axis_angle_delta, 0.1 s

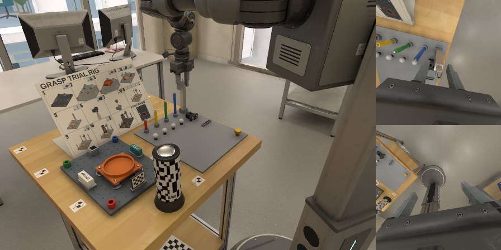R 330 -202 489, 0 0 -100, 0 -100 0, 110. L 596 264 149, 0 0 -100, 48 -88 0, 42. Base. Camera -428 604 601, 80 -28 -53, -34 -94 -1

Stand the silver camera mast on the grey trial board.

right position: 0.0 0.0 0.0; rotation: -0.07 -0.99 0.09 0.1
left position: 0.0 -0.1 -1.5; rotation: -0.27 -0.95 -0.18 0.1
base: 0.0 0.0 0.0
